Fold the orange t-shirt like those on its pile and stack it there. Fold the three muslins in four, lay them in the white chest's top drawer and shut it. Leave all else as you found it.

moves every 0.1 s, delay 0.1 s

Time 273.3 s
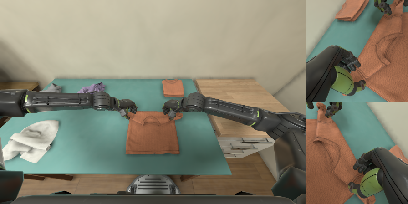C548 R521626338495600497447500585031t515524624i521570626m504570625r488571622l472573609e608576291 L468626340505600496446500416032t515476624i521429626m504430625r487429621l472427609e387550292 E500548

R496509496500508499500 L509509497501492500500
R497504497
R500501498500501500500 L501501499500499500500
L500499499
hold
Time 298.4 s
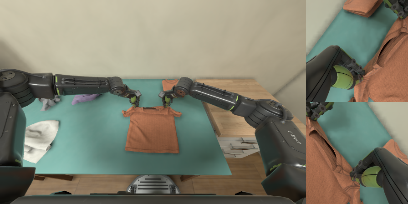C548 R519624358501599486458513590000t514544625i523548625m503550627r487547622l473549609e595573302 L473624359500599486458487410000t514461624i524452625m503450626r487453622l473451609e403545304 E500548

R500503518494500497500 L501503519494500503500e521507512
R500503518494500497500 L501504518495500503500
R500506517494500497500 L500506516495500503500
R500507516495500497500 L500507515494500503500
R500509515495500497500 L500510515494500503500
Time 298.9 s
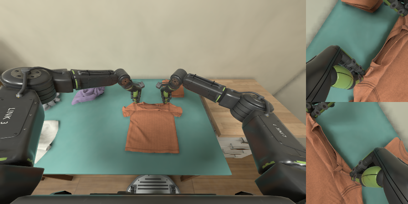C548 R519626368506596474459527587000t514544625i523549625m503550627r487547622l473549609e584572308 L473626369494596474459474412000t514461624i524452625m504450626r487453622l473451609e413548310 E500548

R500511514495500497500 L500511514495500503500
R500514514494500497500 L500514513495500503500
R500514512495500497500 L500514512495500503500
R500512509496500498500 L500512509496500503500
R500508505497500498500 L501508505497500502500
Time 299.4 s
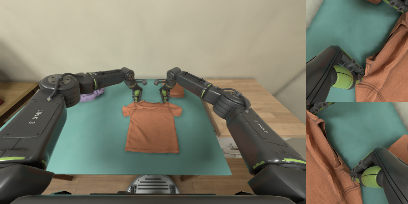C548 R519633376511592463461538584000t514544625i523549625m503550627r487547622l473549609e569573312 L473633377489592463461462416000t514461624i524452625m504450626r487453622l473451609e427557314 E500548

R500503501 L500503502
L500500499
hold
hold
hold
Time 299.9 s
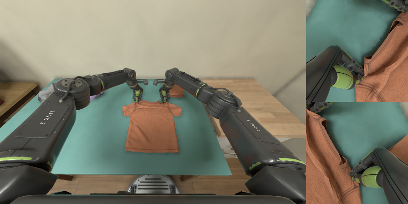C548 R519636378513591460462541583000t514544625i523549625m503550627r487547622l473549609e564573313 L473636379488591461462459417000t514461624i524452625m504450626r487453622l473451609e432561315 E500548

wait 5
R500499499t503519493 L499499499i496510496
R500500500t502512496i498495498m501497497r500504500l499504501 L499499500t502488495i496505498m500501498r500495500l498496500
Rt502495499i499506500m500508498r500510500l498512501 L500499500t501502499i497492501m500490500r500490500l498489501
R500499500t502487500i499516501m501516499r499519500l499519501 L501499500t501513500i499483501m500484500r499481501l499483500
R501499500501500501500t501482499i499518499r500515500l500515500 L500499500t502515501i500481500m501486500r500486500l501483500
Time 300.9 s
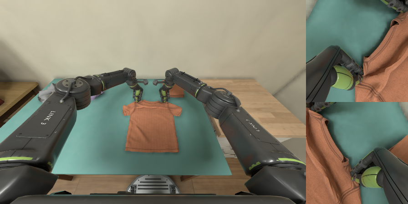C548 R519636378513591461462541583000t514543625i522552626m504554626r487553622l471556610e563573313 L473636379488591461462459417000t513462624i522449626m504445625r487447622l471444610e432561315 E500548

R500499500t500484500i499514500m500512500r500509500l501507499 Lt501513501i499484500m500489500r501492499
Ri499507500r501505500l501506499 L500498500t500506500i499491499r501494499l501494499
R500499500m500502499r501506500 Lt500501500i499498500
R500499500 L500499500i500500499
Ll500499500
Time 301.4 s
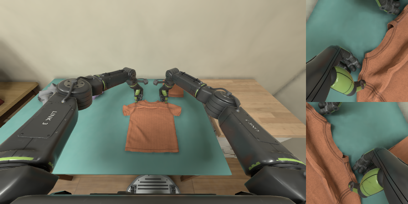C548 R519636379512591461461540583028t515525624i521569626m504569625r488568622l472571609e563573313 L473636380488591461462459417029t515475624i521431626m504431626r488432621l473430609e434561315 E500548

R500499499
Rr499499500
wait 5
R500498498
hold
hold
R501499498
R501499499 L500499499
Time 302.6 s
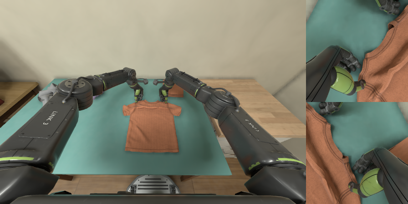C548 R519636379512591461461540583029t515525624i521569626m504568625r487569622l472571609e562573313 L473636381488591461462459417029t515475625i521431625m504431626r488431621l472429609e434561315 E500548

R501498507501500501500 L500498506502500499500
R500496514503500501500 L501497513503501498500
R499489509506499502500 L501491509507501497500
R499482500509498504500e528495498 L501483500511502496500
R500474493513496506500 L501472493513504494500e459476494
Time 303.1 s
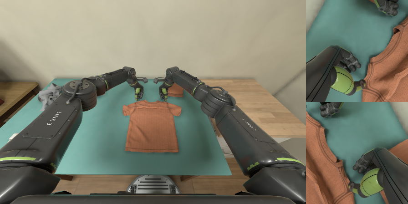C548 R519634384511593465460536584029t515525624i521569626m504568625r487569622l472571609e560572313 L473635385490593466460465416029t515475625i521431625m504431626r488431621l472429609e435562315 E500548

R498471487514495508500 L503469487513506492500e459474491
R498478485512494507500 L503478484512506493500
R497489484509494505500 L504490483509506495500
R496498481506494504500 L504498481506506496500
R496499477505495504500 L504498477505505496500
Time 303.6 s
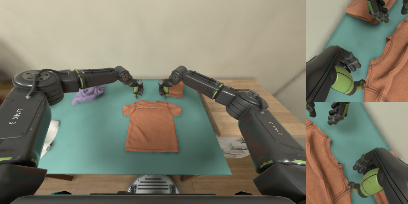C548 R518624379502599488449511585029t515525624i521569626m504568625r487569622l472571609e582571309 L475624380498599488449489415029t515475625i521431625m504431626r488431621l472429609e414551311 E500548

R497499472504495504500 L504499471504505496500
R497500468503494503500 L504500466503506497500
R497500465503494502500 L504500463503506498500e483495490
R497501463502494502500 L504501462502505498500
R497502469501496501500 L504502468501504499500
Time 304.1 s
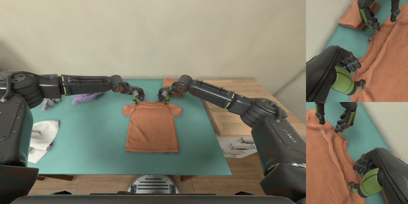C548 R516624364497600496440501580029t515525624i521569626m504568625r487569622l472571609e594574302 L477624364503600497439499420029t515475625i521431625m504431626r488431621l472429609e403548304 E500548

R498502478500497500500 L503502477500503500500
R499500489 L501500487499502500500
hold
hold
hold
